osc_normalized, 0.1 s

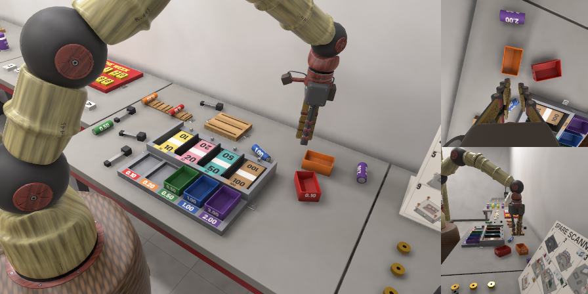R 710 24 104, 0 1 -100, -67 -74 0, 19. Base. Camera 93 -507 630, 43 68 -60, 86 -51 4

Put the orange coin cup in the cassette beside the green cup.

[0.127, -0.031, -0.054, 0.005, -0.002, -0.101, 0.71, 0.000, 0.000, 0.000]
